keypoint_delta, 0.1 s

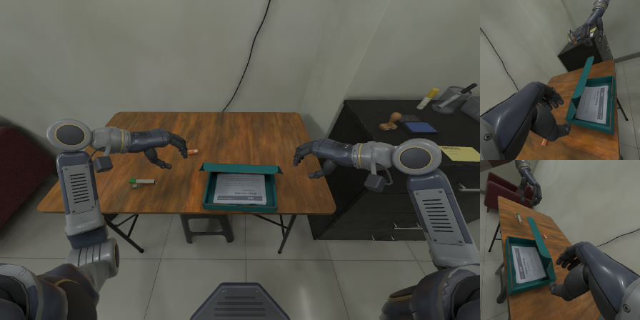R 193 403 329, -31 94 16, -69 -34 64, 40, tips 15 19 124, 21 74 126, 4 74 125, -12 74 121, -27 76 110. L -196 396 357, 31 94 12, -77 32 -55, 40, tips 15 -19 124, 21 -74 126, 4 -74 125, -12 -75 122, -28 -77 109. Base. Head 0 48. Camera 638, 0 74 67, 100 0 0

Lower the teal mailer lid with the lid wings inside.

R488496509480496503484493489t500500500m500500501r500500500l500500500 L511502501524495502519489490t500500500i500500500m500500500r500500500l500500500 B500500500 E499500
